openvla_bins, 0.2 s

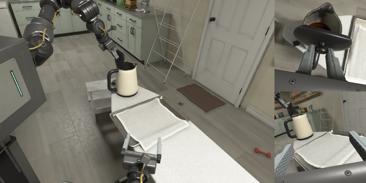R 25 182 678, 16 -60 79, 99 11 -12, 108. L -130 -212 1046, 39 57 72, 53 50 -68, 23. Camera 1596, 3 -81 -58

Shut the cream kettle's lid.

128 128 128 128 128 128 251 142 125 137 133 133 122 48
